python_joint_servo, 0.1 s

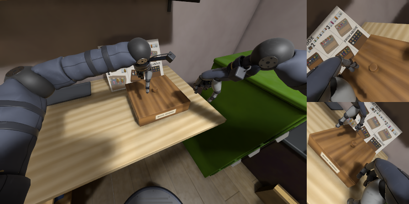R joints 92 66 -71 121 90 -72 19, 473 -206 1003, 0 1 -100, 79 61 0, 32, tips 15 15 124, 15 79 125, 7 44 74, -10 40 66, -21 39 59. L joints 96 23 -82 97 61 -89 73, 580 29 983, 0 0 -100, -100 0 0, 93, tips 15 7 124, 24 -101 125, 6 -100 125, -10 -40 66, -22 -39 59. Torso joints 590. Base. Head 0 45. Camera 131 0 1304, 71 0 -71, 0 -100 0
right.servo_j([1.607, 1.152, -1.242, 2.109, 1.569, -1.254, 0.337])
right.gripper.move(0.032)
right.move_thumb(0.015, 0.015, 0.124)
right.move_index(0.015, 0.079, 0.125)
right.move_middle(0.007, 0.044, 0.074)
right.move_ring(-0.010, 0.040, 0.066)
right.move_little(-0.021, 0.039, 0.059)
left.servo_j([1.676, 0.399, -1.435, 1.701, 1.067, -1.548, 1.277])
left.gripper.move(0.093)
left.move_thumb(0.015, 0.007, 0.124)
left.move_index(0.024, -0.101, 0.125)
left.move_middle(0.006, -0.100, 0.125)
left.move_ring(-0.010, -0.040, 0.066)
left.move_little(-0.022, -0.039, 0.059)
torso.move(0.590)
base.move(0.000, 0.000, 0.000)
head.move(0.002, 0.787)

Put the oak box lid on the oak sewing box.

right.servo_j([1.606, 1.152, -1.243, 2.110, 1.567, -1.254, 0.339])
left.servo_j([1.697, 0.473, -1.413, 1.841, 1.106, -1.621, 1.338])
left.gripper.move(0.096)
left.move_thumb(0.015, 0.009, 0.124)
left.move_index(0.024, -0.102, 0.125)
left.move_middle(0.006, -0.103, 0.125)
left.move_little(-0.021, -0.039, 0.059)
head.move(0.003, 0.787)
